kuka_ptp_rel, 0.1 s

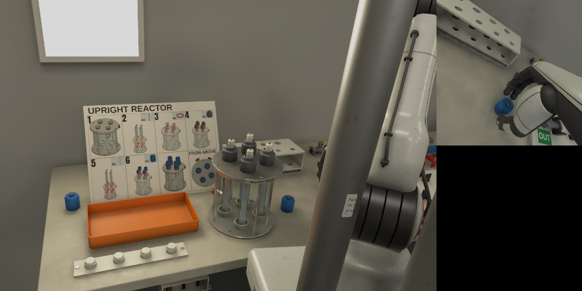R joints 30 19 127 80 21 -116, 552 -189 45, -1 1 -100, 100 0 -1, 53, tips 21 30 176, 34 103 178, 9 104 178, -14 57 94, -30 55 85. Torso joints 494. Base. Camera -405 374 642, 89 -16 -42, -15 -99 7

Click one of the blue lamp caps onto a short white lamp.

PTP_REL {A1 0.00, A2 0.20, A3 -0.14, A4 0.26, A5 0.00, A6 -0.26}
